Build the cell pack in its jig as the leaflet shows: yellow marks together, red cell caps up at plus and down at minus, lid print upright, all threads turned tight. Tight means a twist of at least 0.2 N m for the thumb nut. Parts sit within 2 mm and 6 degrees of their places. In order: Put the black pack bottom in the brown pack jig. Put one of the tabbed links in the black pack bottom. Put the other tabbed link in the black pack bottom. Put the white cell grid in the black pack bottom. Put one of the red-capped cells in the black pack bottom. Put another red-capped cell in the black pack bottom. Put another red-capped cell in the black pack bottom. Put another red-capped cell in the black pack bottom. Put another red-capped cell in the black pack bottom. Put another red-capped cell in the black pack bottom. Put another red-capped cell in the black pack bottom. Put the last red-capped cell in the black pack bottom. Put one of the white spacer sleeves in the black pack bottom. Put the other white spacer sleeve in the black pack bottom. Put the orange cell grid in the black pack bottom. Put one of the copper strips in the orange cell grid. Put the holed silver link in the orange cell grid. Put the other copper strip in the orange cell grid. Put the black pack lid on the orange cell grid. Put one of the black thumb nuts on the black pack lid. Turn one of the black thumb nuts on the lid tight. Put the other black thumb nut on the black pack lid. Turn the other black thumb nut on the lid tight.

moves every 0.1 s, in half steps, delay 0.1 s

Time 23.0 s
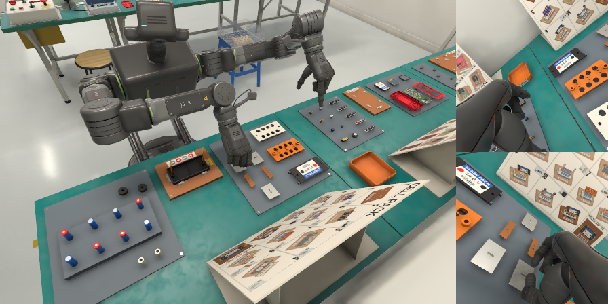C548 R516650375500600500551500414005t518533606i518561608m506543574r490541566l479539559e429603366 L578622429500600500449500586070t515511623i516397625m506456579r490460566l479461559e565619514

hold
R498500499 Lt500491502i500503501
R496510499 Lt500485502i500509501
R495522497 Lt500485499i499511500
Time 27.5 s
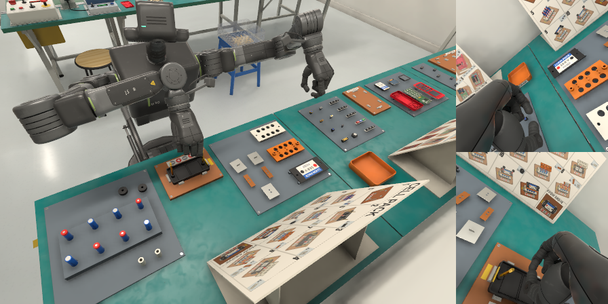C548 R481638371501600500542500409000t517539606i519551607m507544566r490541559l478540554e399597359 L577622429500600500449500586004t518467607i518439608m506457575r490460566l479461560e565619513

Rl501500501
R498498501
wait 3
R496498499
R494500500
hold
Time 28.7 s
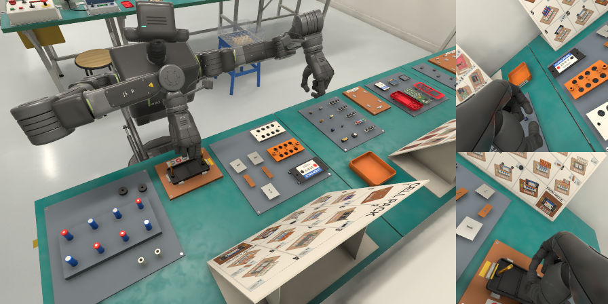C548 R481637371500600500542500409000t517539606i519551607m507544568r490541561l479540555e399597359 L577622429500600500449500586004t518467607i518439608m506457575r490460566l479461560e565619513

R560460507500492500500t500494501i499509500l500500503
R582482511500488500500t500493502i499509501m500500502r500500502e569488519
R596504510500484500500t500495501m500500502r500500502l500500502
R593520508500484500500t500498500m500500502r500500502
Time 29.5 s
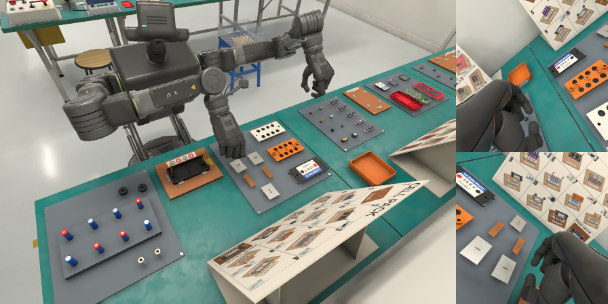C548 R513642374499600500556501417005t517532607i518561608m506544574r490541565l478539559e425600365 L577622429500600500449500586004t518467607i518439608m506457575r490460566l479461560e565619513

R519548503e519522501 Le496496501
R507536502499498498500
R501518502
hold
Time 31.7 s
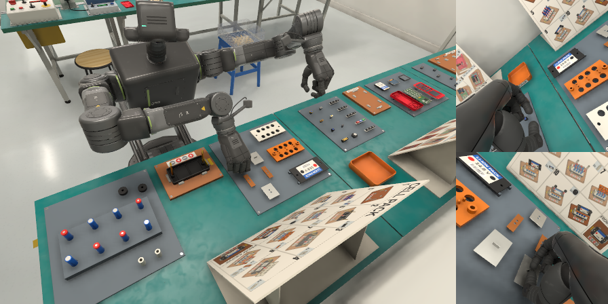C548 R516657374500600500558500418000t517535606i519553608m506544574r490540566l479539560e428607363 L577622429500600500449500586004t518467607i518439608m506457575r490460566l479461560e565619514

Rt501504499i501498499m500500498r500500498l500500498
Rt501506498i501498498m500500497r500500497l500500497
Rm500500497r500500497
R498496501t500504499i500498499m500500497r500500497l501500497
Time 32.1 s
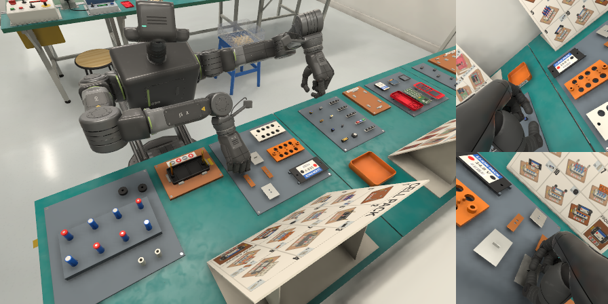C548 R516658374499600500558500418000t518538605i520551606m507544572r490540564l479540557e428607363 L577622429500600500449500586004t518467607i518439608m506457575r490460566l479461560e565619514

R498486501m500500497r500500497
R496476501i500497499m500500497r500500497l500500498
R494464502m500500497r500500497l500500498
R489454499i501496499m500500497l500500498e491474504
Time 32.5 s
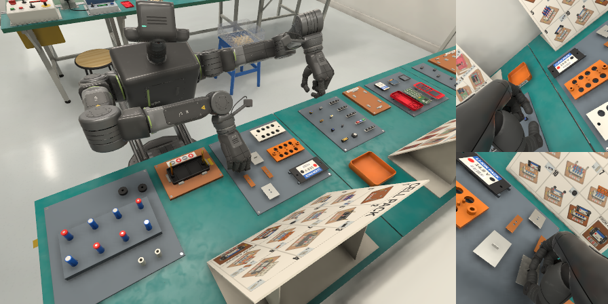C548 R516655374499600500558500418000t517539605i519551607m507544568r490540560l479540555e427606364 L577622429500600500449500586004t518467607i518439608m506457575r490460566l479461560e565619514

R472438497500504500500t501503499m500500497r500501497l500501498
R449430495500508500500t501504499m500500497l500501498
R426434495500510500500i500496498
R411446493500512500500m500501498r500501499l500501499
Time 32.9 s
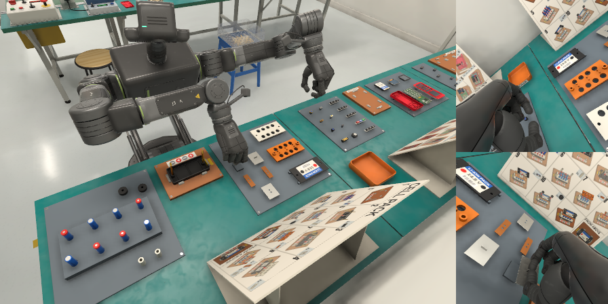C548 R509643374500600500555500416000t518539606i520551607m507544564r490541557l479541552e420599363 L577622429500600500449500586004t518467607i518439608m506457575r490460566l479461560e565619514

R404460490500514500500e428478486
R402474491500514500500e424482487
R411486493501514502500t501505498r499502499
R422496494501512502500
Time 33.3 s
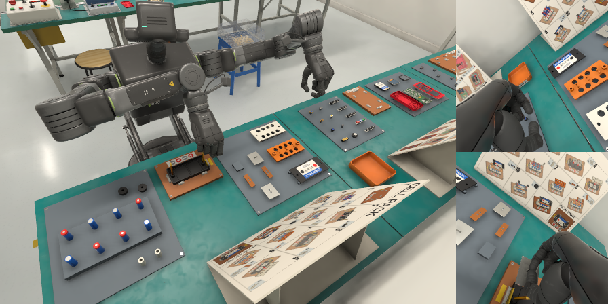C548 R491636372500600500547499412000t518538606i519551608m507545563r490542556l478541551e405595360 L577622429500600500449500586004t518467607i518439608m506457575r490460566l479461560e565619514

R443508496501510502500
R462514498
R481510499
hold
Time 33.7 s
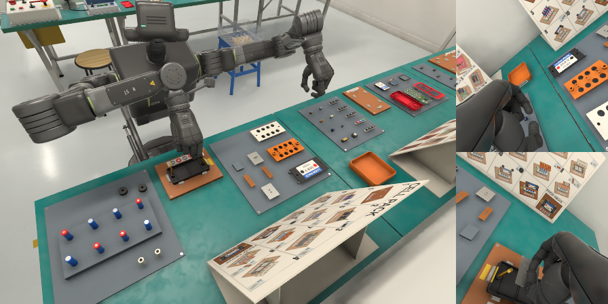C548 R481638371500600500542500409000t518539606i519551608m507545563r490543556l478542551e399597359 L577622429500600500449500586004t518467607i518439608m506457575r490460566l479461560e565619514

hold
hold
R497516503501500496500
R497536503500498494500
R497552503
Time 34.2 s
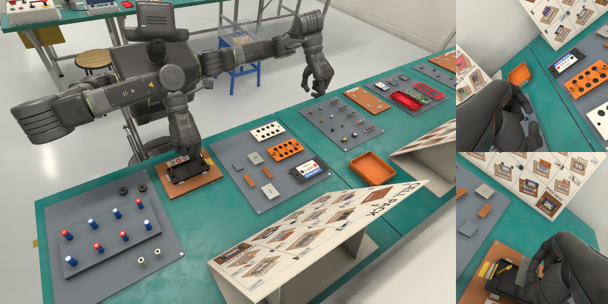C548 R480640371501600500542500409000t518539606i519551608m507545563r490543556l478542551e398599358 L577622429500600500449500586004t518467607i518439608m506457575r490460566l479461560e565619514

R499552502
R499548502499500498500e504522493
R497542503e503516495
R496532501
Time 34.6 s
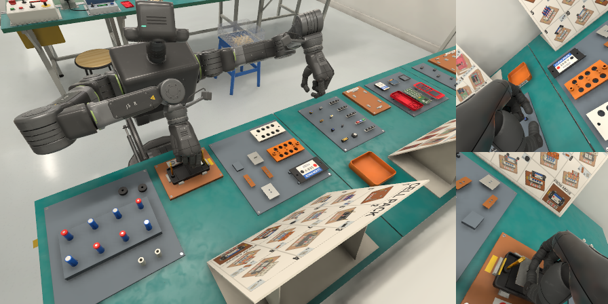C548 R480650371502600500543499410000t518539606i519551608m507545563r490543556l478542551e398603356 L577622429500600500449500586004t518467607i518439608m506457575r490460566l479461560e565619514

R498522499
R498514499 L498496501
R498508501
R498504501
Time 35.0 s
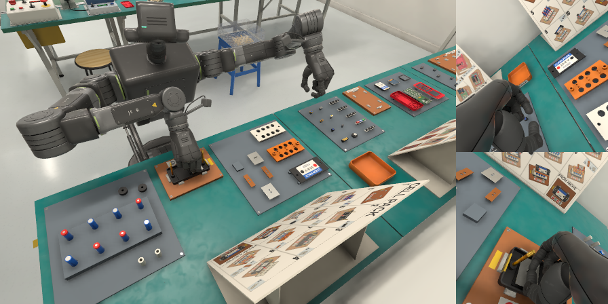C548 R480655371503600500543499410000t518539606i519551608m507545563r490543556l478542551e398605355 L577622429500600500449500586004t518467607i518439608m506457575r490460566l479461560e565619514

R498500499
R497498497
R497498495t500505498i501495497
hold
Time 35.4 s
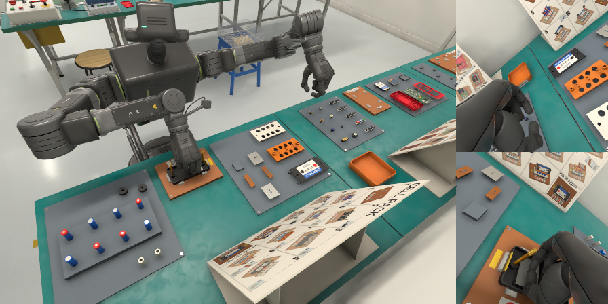C548 R480656371503600500543499410000t518539606i519551608m507545563r490543556l478542551e398606355 L577622429500600500449500586004t518467607i518439608m506457575r490460566l479461560e565619514

hold
Rt500504498i501496497
R498496499t500501499i500499499
Rt500499500i500501500
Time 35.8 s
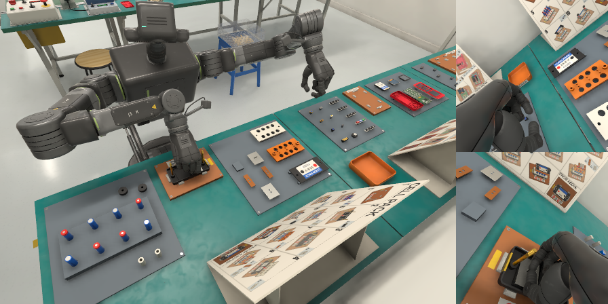C548 R480656371503600500543499410000t517538607i519550608m507545563r490543556l478542551e398606355 L577622429500600500449500586004t518467607i518439608m506457575r490460566l479461560e565619514

Rt500499500
Rt500498500i499502501
Rt500498500i499503501
Rt500494500i499508500m500500502r500499501l500499501
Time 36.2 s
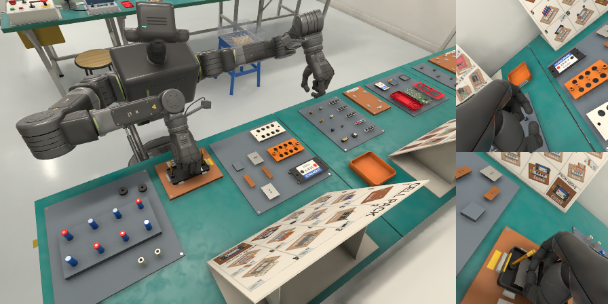C548 R480656370503600500543499410000t517536607i519552608m507545563r490543556l478542551e398606355 L577622429500600500449500586004t518467607i518439608m506457575r490460566l479461560e565619514

Ri499509500r500499502l500499504
Rt500498500i499508500m500499507r500498506l500499503
Rt500501500i499503500m500500506r500499504l501499505
Ri500501500m500500506l501499504
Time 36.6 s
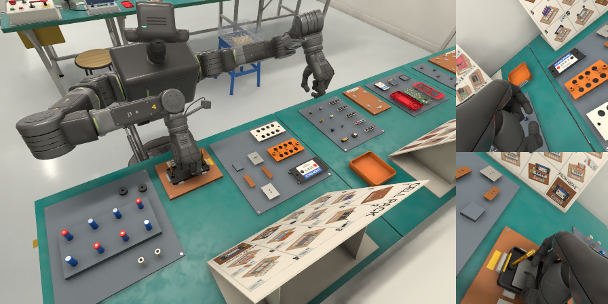C548 R480656370503600500543499410006t517532607i518561608m507544568r490541560l478540555e398606355 L577622429500600500449500586004t518467607i518439608m506457575r490460566l479461560e565619514

R499496502m500500502r500498503l501499504
R499494502m500500502r500498503l500500502
R498490501i500499500m499500502r500499503
R498484501l501500501
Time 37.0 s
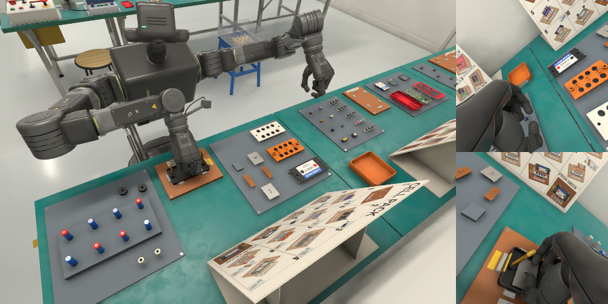C548 R480655370503600500543499410006t517533607i518562608m507544572r490539564l478539559e398605355 L577622429500600500449500586004t518467607i518439608m506457575r490460566l479461560e565619514

R496472501m500500502
R496462501r500501501
R496458501m500499501r500501501
R498462501
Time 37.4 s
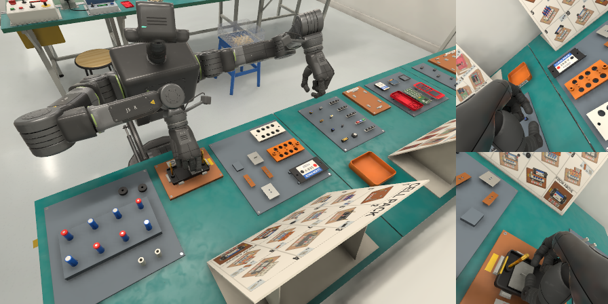C548 R480650370503600500543499410005t517533607i518561608m506544574r490540565l479539560e397603356 L577622429500600500449500586004t518467607i518439608m506457575r490460566l479461560e565619514

R498476501
R498490501
hold
hold
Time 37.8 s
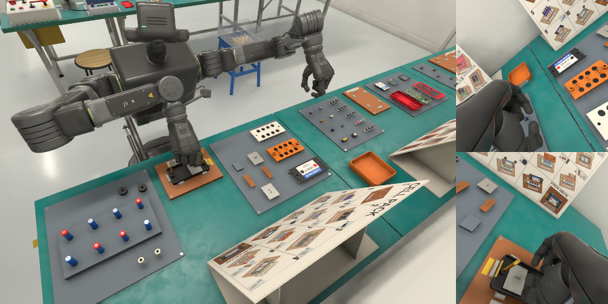C548 R480646370503600500543499410004t517533607i518561608m506543574r490540566l479539560e397601356 L577622429500600500449500586004t518467607i518439608m506457575r490460566l479461560e565619514

Rt500499501i499502502
Rt501492509i498510511
Rt501478517i497527517
Rt501464515i497535512
Rt500466506i500529503
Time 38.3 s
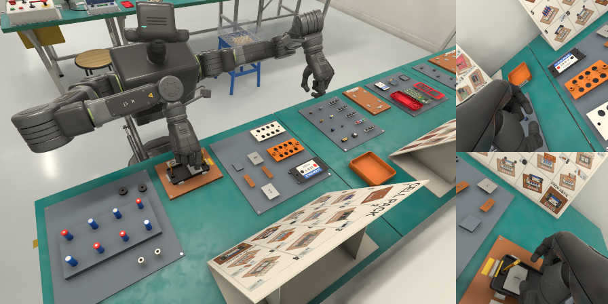C548 R480646370503600500543499410041t518510624i514589625m506543574r490540566l479539560e397601357 L577622429500600500449500586004t518467607i518439608m506457575r490460566l479461560e565619514

Rt497479499i501514499
Rt497490498i501507499
hold
hold
hold
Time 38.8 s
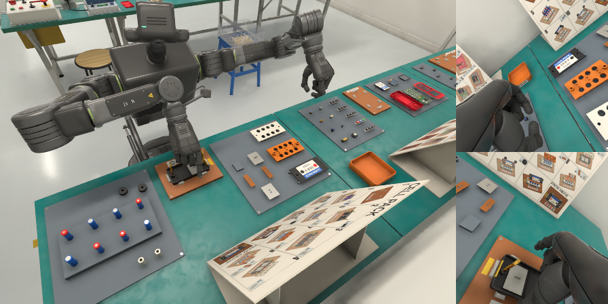C548 R480646370503600500543499410072t515487623i515605624m506543574r490540566l479539560e397601357 L577622429500600500449500586004t518467607i518439608m506457575r490460566l479461560e565619514

hold
R473488484e469496500 L479502483
R446478467500498500500 L457510462
R421468451500498500500 L437520442
R413466444500496500500 L429530436
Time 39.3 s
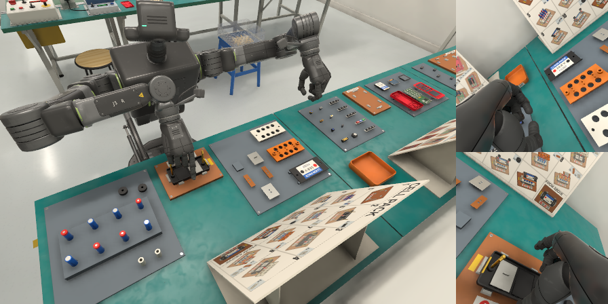C548 R474643366503600500543499410072t515487623i515605624m506543574r490540566l479539560e391601356 L572623424500600500449500586004t518467607i518439608m506457575r490460566l479461560e566618512

R410464441501496502500 L431536434
R408464442e397514519 L429538434
R406464442501498502500 L428538432e507484440
R407464444498496501500 L428540432e505482434
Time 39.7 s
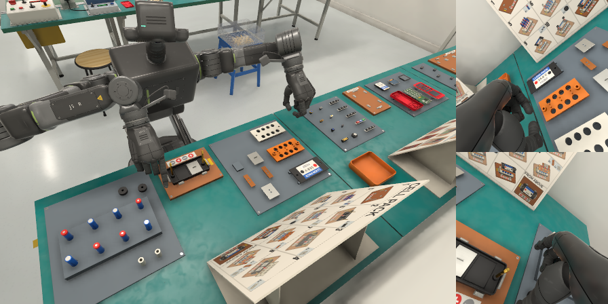C548 R454636353502600500546500411072t515487623i515605624m506543574r490540566l479539560e365605360 L557632409500600500449500586004t518467607i518439608m506457575r490460566l479461560e568615499

R408464444 L431538434
R408466442501498502500 L431542435
R408464442501498502500 L431540435
R408464442501496502500 L434542439
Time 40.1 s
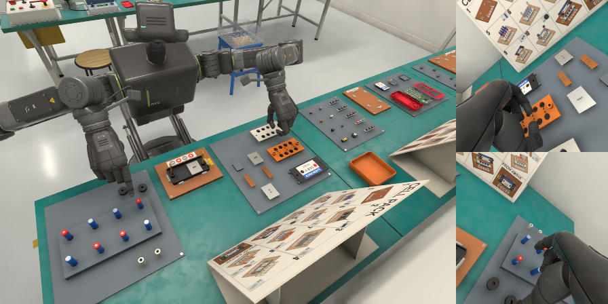C548 R435629341501600500548500412072t515487623i515605624m506543574r490540566l479539560e349610366 L543640396500600500449500586004t518467607i518439608m506457575r490460566l479461560e568613484

R408466444e447516533 L442538445
R411468445499496502500 L451534455
R421472451 L465526468
R431478458 L476522479e492498469
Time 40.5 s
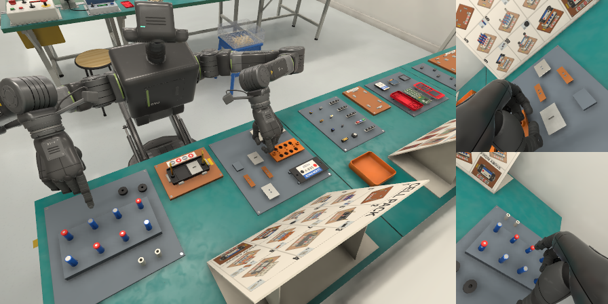C548 R420624331500600500550500413072t515487623i515605624m506543574r490540566l479539560e341613370 L534647386500600500449500586004t518467607i518439608m506457575r490460566l479461560e566613473

R446484467500498500500 L489512489
R461490479
R480494489
R495496497499500502500
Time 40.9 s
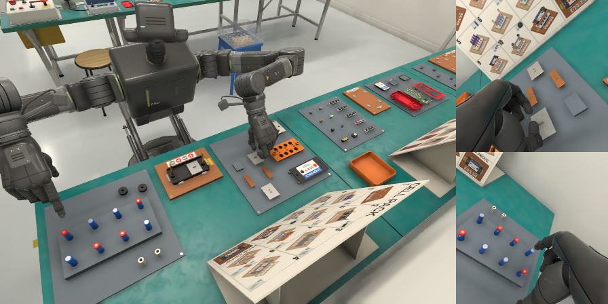C548 R409621324501600501551500414072t515487623i515605624m506543574r490540566l479539560e337616374 L531649384500600500449500586004t518467607i518439608m506457575r490460566l479461560e565613469

hold
hold
hold
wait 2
R503496505 L501498504
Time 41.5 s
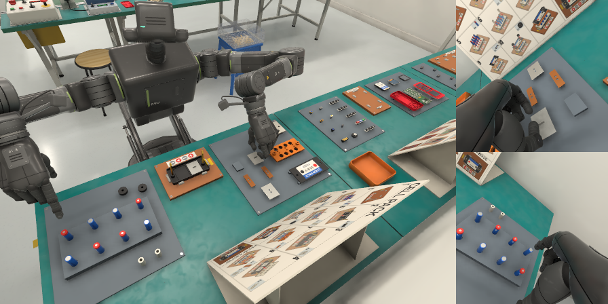C548 R409621324500600500551500414072t515487623i515605624m506543574r490540566l479539560e337616373 L531649384500600500449500586004t518467607i518439608m506457575r490460566l479461560e565613470

L503498503
hold
hold
hold
Rt500505502i500491502 L501512502
